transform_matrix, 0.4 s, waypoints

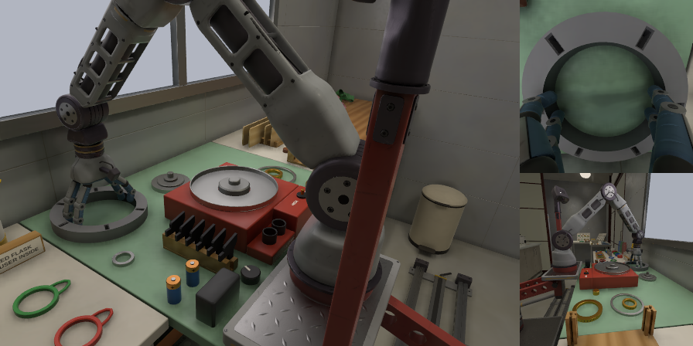R 858 99 23, 0 0 -100, 1 100 0, 126, tips 17 -75 138, 18 69 149, -18 68 149, -18 -75 146. Base. Camera 182 518 486, 44 -79 -43, -85 -52 6
matrix: -1.000 0.009 -0.001 0.858 0.009 1.000 -0.003 0.099 0.001 -0.003 -1.000 0.023; gripper: 0.126; thumb: 0.017 -0.075 0.138; index: 0.018 0.069 0.149; middle: -0.018 0.068 0.149; ring: -0.018 -0.075 0.146
base: 0.000 0.000 0.000

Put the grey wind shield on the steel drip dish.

matrix: -1.000 0.009 0.007 0.852 0.009 1.000 0.001 0.093 -0.007 0.001 -1.000 0.075; thumb: 0.020 -0.124 0.099; index: 0.018 0.128 0.091; middle: -0.018 0.128 0.090; ring: -0.018 -0.128 0.092
